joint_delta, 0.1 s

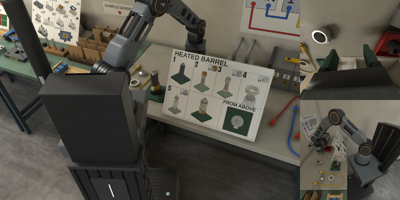R joints 39 45 91 -1 44 -29, 454 -319 930, 0 -1 -100, -15 -99 1, 68. Torso joints 575. Base. Camera -715 -283 1769, 71 14 -69, 10 -99 -10

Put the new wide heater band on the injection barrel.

R445492515507491495500 B500500500
